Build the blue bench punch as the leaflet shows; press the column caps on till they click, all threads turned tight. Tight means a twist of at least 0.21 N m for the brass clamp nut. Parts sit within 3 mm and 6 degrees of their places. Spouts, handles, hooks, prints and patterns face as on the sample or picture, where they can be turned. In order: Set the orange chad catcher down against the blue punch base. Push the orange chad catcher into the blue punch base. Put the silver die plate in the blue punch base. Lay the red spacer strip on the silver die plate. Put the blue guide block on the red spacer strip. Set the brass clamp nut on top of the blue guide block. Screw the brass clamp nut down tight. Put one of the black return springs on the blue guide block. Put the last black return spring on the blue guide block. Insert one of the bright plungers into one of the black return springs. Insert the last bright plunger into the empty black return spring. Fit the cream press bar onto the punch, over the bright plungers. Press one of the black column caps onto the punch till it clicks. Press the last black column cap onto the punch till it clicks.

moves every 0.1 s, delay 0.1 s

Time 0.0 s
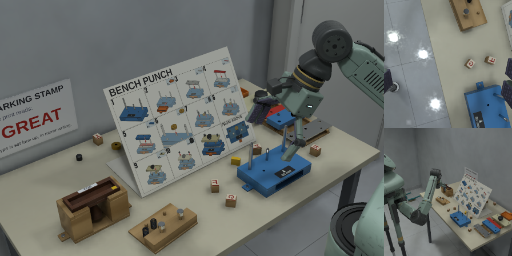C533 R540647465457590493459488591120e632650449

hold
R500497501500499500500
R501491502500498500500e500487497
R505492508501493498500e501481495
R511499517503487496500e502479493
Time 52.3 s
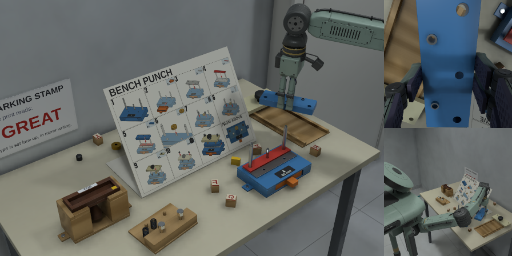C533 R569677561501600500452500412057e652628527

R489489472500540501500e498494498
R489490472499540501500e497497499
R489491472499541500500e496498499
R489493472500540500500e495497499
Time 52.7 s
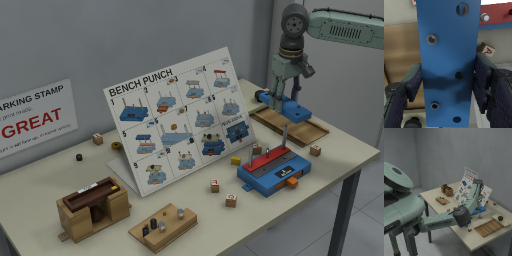C533 R565673549500600500412500452057e651625526

R489495471500541500500e494500501
R489496470500541500500
R489498471499540500500e492501501
R488498470500540500500e491500500
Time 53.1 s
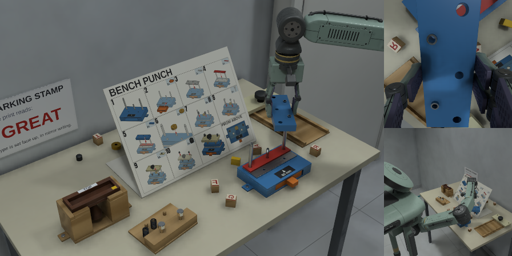C533 R560672537500600500400500508057e649625526

R488498471500540500500e491499500
R488498471500540500500e490501501
R490499473499536501500e491498500
R492500478499530501500
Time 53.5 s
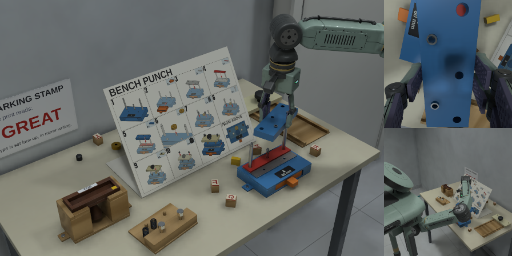C533 R555672526500600500419500559057e645624526

R494502485500521500500
R497505491500512500500
R499505497
hold
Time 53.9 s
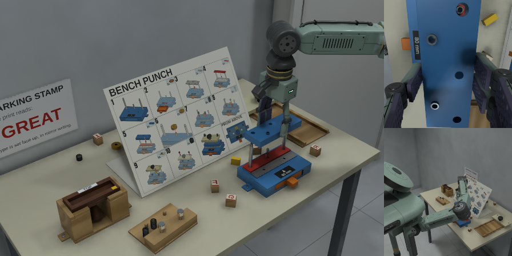C533 R553674520500600500438500578057e642623525

R500498500
hold
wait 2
R500504500
R500509499
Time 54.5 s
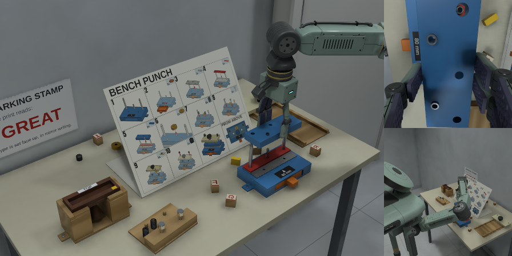C533 R553674520500600500438500578057e643623525

R500510499
R500507500500501500500
R500504500
R500503500
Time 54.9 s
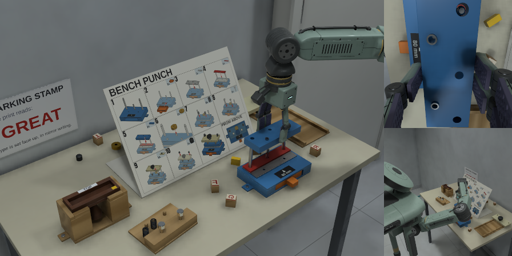C533 R553678520500600500438500578057e643625526

hold
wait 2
R500499500
R500498500
hold
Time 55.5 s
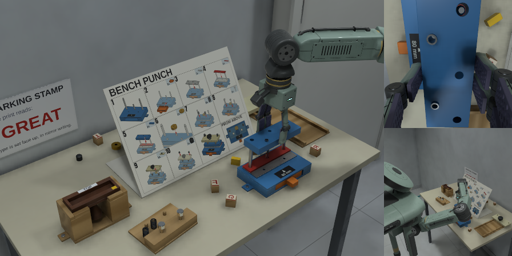C533 R553679520500600500438500579057e642625526

R501499500
hold
R501500501
hold
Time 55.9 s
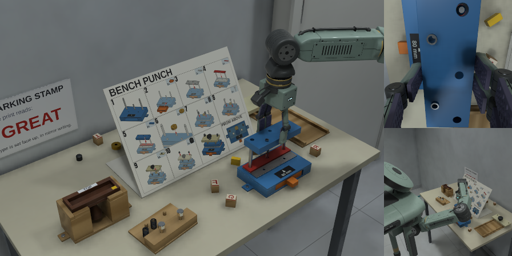C533 R553679520500600500438500579057e643625526

R499500501
hold
R499500500
R499498499
R500498498
